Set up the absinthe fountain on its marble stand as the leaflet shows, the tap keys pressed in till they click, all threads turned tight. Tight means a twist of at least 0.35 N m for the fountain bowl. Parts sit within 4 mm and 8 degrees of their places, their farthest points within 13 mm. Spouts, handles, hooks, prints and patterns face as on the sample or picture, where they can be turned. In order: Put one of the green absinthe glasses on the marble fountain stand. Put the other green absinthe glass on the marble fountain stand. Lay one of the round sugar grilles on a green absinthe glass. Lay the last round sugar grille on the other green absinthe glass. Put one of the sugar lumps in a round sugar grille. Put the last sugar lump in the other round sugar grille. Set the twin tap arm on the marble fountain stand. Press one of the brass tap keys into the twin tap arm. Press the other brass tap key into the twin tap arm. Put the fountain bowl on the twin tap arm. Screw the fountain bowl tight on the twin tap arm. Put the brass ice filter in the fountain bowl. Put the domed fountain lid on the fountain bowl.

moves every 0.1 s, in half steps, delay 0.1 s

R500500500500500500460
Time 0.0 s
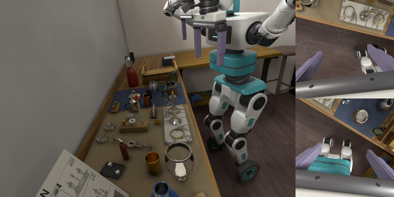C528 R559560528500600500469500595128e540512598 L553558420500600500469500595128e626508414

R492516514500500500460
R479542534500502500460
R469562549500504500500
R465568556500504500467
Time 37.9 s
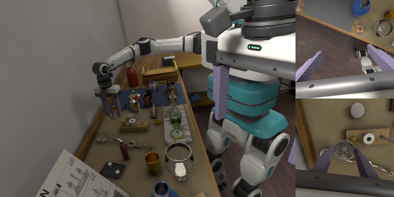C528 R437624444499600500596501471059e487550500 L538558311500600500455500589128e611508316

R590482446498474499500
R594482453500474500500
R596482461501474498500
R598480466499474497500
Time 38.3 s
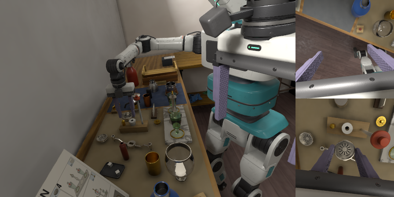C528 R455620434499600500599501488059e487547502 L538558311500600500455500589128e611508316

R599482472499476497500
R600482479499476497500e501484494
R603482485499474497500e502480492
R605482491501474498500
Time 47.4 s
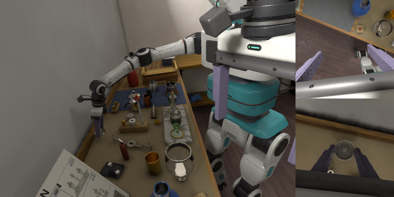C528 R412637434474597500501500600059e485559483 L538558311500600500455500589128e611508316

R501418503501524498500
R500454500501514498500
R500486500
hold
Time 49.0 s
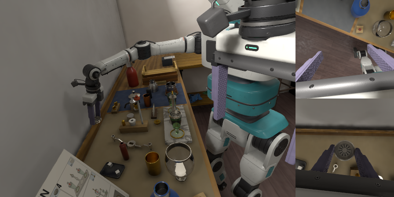C528 R412620436475597505519500598059e486551482 L536559311500600500456500590128e609508316

R500500504 B500500455
L496500503 B500500447
R499500502500502500500 B500500439
B500500432
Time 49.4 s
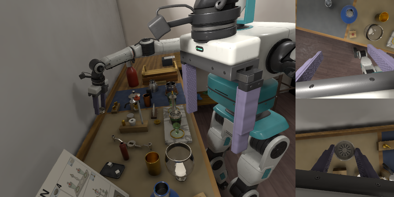C528 R413620462475597508532500595059e493551498 L520559321500600500468500595128e593508316

B500500428
R502500501 B500500426
B500500425
B500500425
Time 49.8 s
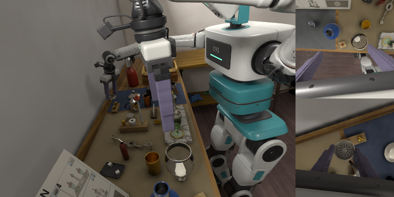C528 R422620498478597513550500587059e509551520 L499559339500600500487500599128e567508321

R500500500 B500500428
B500500433
B500500440
B500500448
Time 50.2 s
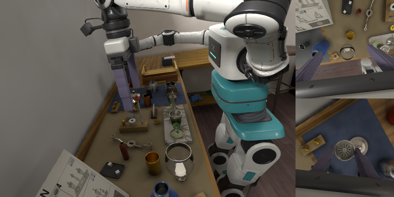C528 R440620537481597518568500573059e530551539 L480559365500600500509500600128e542508332

R499500497 B500500457
L501500498 B500500466
R499500497 B500500478
B500500490
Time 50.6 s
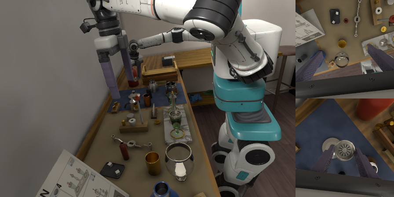C528 R459620562484597520579500561059e545551547 L470559386500600500526500597128e528508341

R497498496 L500500496
hold
hold
hold
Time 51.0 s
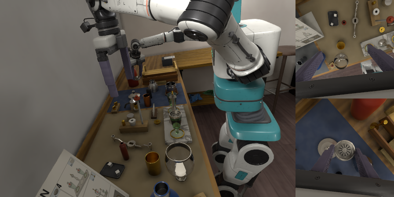C528 R461620564485597521580500559059e546551548 L469558387500600500527500596128e526508342

R523496465500498500500
R545490429
R555486416500498500500
R554488413500496500500
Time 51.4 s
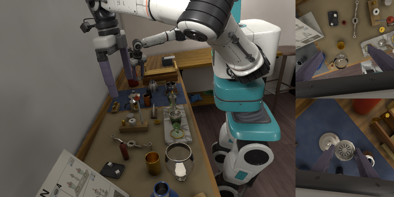C528 R466619556484596521580500560059e550549552 L469559388500600500527500596128e526508342

R556490412
R556490412498498499500
R556488412498496499500
R555488411
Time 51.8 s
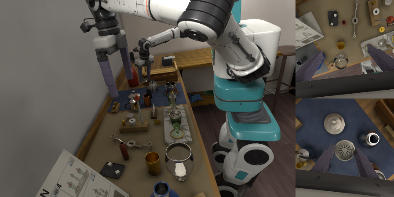C528 R478617537483596521579500562059e556546557 L469558388500600500527500596128e526508342

R555488411499496497500
R556488410
R556488412498496499500
R556488412e484482483
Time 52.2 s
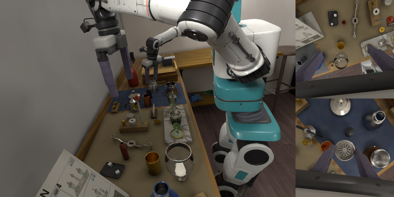C528 R490614517483596521577500564059e555544556 L469558388500600500527500596128e526508342

R555490411498498499500
R554490413499496497500
R555490414499496497500
R555490414
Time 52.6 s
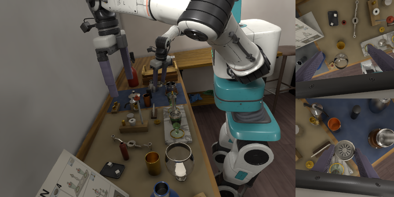C528 R502611498482596520575500566059e550541551 L469558388500600500527500596128e526508342

R553488415498496499500
R548490424
R529494454
hold
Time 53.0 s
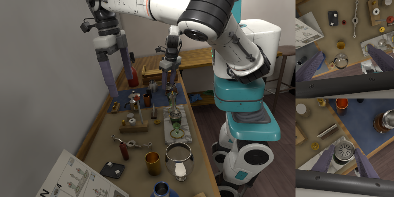C528 R514609480482596519574500568059e543538540 L469558388500600500527500596128e526508342

hold
hold
R507518492
R511536483500498500500
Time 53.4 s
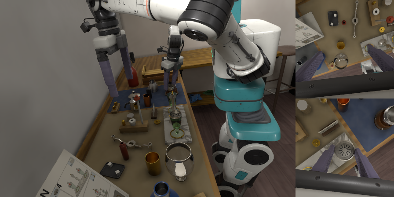C528 R515609478483597519574500568059e542537539 L469558388500600500527500596128e526508342

R509540487
R503534495
R501526498
R501518498
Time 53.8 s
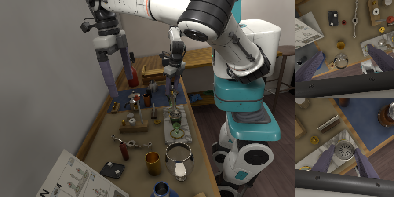C528 R517617476482597519573500568059e540541537 L469558388500600500527500596128e526508342

R500510500
hold
hold
R500500500
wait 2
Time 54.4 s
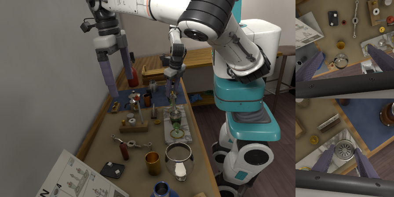C528 R517619475482597519573500568059e539543536 L469559388500600500527500596128e526508342

hold
R499500502500500500520
hold
R500500500
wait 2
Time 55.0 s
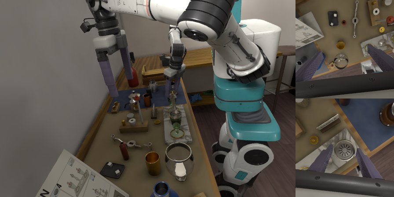C528 R517619475482597519573500568078e539543537 L469558388500600500527500596128e526508342

hold
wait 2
R499474502498500499500
R497450505496500495500
R487454516488500489500
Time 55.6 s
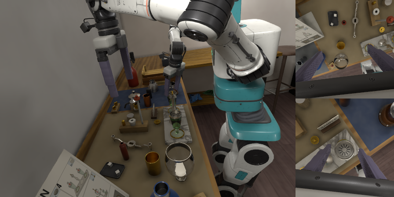C528 R517615476483597518573500568079e540542537 L469558388500600500527500596128e526508342

R475474530480500482500
R471492537477500479500
R474500531479500480500
R484500517488500489500
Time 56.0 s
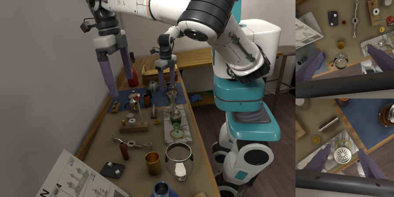C528 R513610481495600505573500568079e546543546 L469558388500600500527500596128e526508342

R494500506
hold
R500502500500500500500
hold
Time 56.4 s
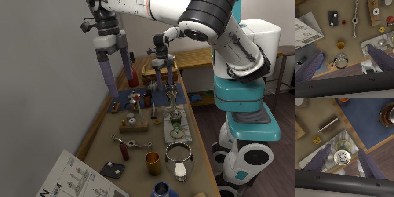C528 R510610483500600500573500568079e548545549 L469558388500600500527500596128e526508342

R500500500 B499500499
B491500494
B477500484
B462501473
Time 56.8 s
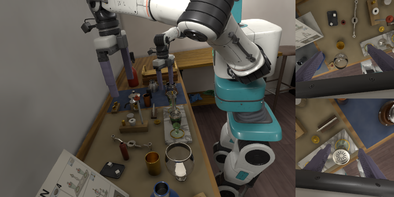C528 R513610484500600500574500567079e550545549 L470559389500600500529500596128e527508342

B451502465
R504498500 B447502462
L500500500 B449501463
B457501469
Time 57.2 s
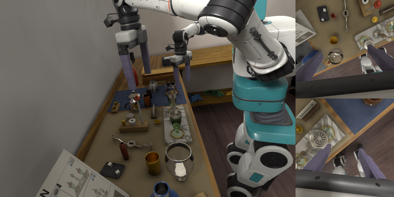C528 R540610486500600500581500559079e580545547 L487558396500600500539500592128e537508344

B470501478
B486501489
R494502499 L494504499 B504500492
B521500482
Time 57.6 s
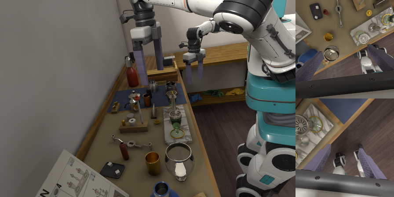C528 R554610486499600500584501554079e602545544 L496558399499600500544500590128e544508344

B535499469
R499504506 L496502507 B540499463
R500502504 B534499468
B520499480
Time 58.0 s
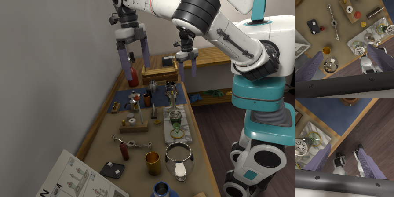C528 R546610501500600500589500546079e600545552 L480559420500600500552500585128e526508358

R503496495 L507496492
hold
hold
hold
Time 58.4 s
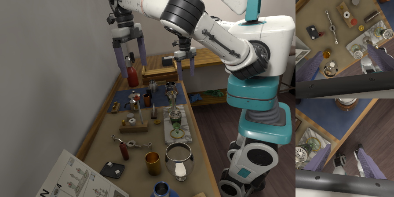C528 R545610504500600500590500544079e600545556 L478558424500600500554500584128e519508364

hold
hold
hold
hold
